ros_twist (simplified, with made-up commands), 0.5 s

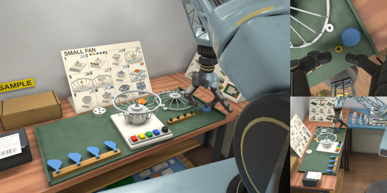R 718 -304 49, 0 0 -100, -46 -89 0, 28, tips 0 -27 158, 30 120 161, 0 24 160, -30 122 160. Camera -49 235 566, 84 -29 -46, -32 -95 1

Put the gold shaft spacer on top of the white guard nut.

twist: {linear: {x: 0.000, y: -0.001, z: -0.012}, angular: {x: 0.00, y: -0.01, z: 0.02}}
gripper: {position: 0.028}
thumb: {thumb_x: 0.000, thumb_y: 0.000, thumb_z: 0.000}
index: {index_x: 0.000, index_y: -0.007, index_z: 0.006}
middle: {middle_x: 0.000, middle_y: 0.000, middle_z: 0.000}
ring: {ring_x: 0.000, ring_y: 0.000, ring_z: 0.000}
